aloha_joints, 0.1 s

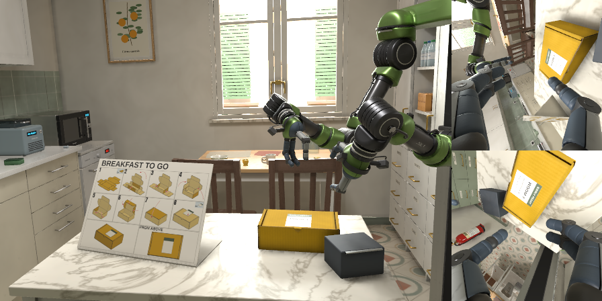R joints 8 25 98 71 -105 120, 595 -126 1102, 4 44 -90, -7 -90 -44, 59, tips 0 -39 138, 12 38 139, -12 38 138. L joints 5 37 78 30 -110 -109, 641 102 1120, -23 -87 -43, 39 32 -86, 70, tips 0 44 144, 12 -43 145, -12 -43 145. Torso joints 700. Base. Camera 1351 932 1381, -41 -89 -18, -90 43 -4
[0.091, 0.653, 1.361, 0.518, -1.927, -1.907, 0.56, 0.000, 0.044, 0.144, 0.012, -0.043, 0.145, -0.012, -0.043, 0.145, 0.131, 0.440, 1.706, 1.236, -1.830, 2.087, 0.47, 0.000, -0.039, 0.138, 0.012, 0.038, 0.139, -0.012, 0.038, 0.138, 0.700, 0.000, 0.000, 0.000]

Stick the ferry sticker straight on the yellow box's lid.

[0.091, 0.653, 1.361, 0.518, -1.927, -1.908, 0.55, 0.000, 0.044, 0.144, 0.012, -0.043, 0.145, -0.012, -0.043, 0.145, 0.133, 0.441, 1.711, 1.239, -1.836, 2.095, 0.47, 0.000, -0.039, 0.138, 0.012, 0.038, 0.139, -0.012, 0.037, 0.138, 0.700, 0.000, 0.000, 0.000]
